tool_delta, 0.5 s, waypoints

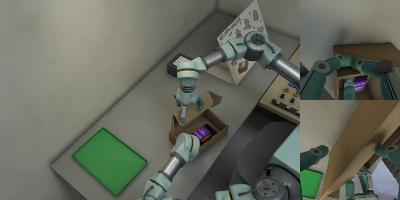R 84 1009 755, 1 100 -1, 66 -1 -75, 85, tips 0 -48 146, 45 29 146, -44 25 147. L 75 1146 624, 5 93 37, -96 -7 29, 4, tips 0 8 144, 7 1 145, -13 -9 146. Base. Camera 1208, -6 77 63, 100 8 0

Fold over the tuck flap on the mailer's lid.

R499489506503500499488t500505500i495494500m507496500 L501500501501501500517t500482488i471512476m529518477 B500500500
